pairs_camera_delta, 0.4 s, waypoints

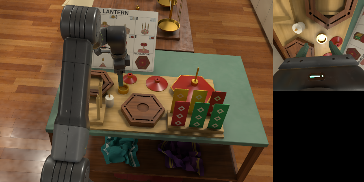R -71 -61 1366, 2 71 70, -5 -70 71, 72. Base. Camera 1039, 6 -70 -71

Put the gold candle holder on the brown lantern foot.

position x=+12 y=+26 z=+47 rotation rx=+0.4 ry=+4.2 rz=+3.3 | base forward=+0 left=+0 turn_left=+0.0
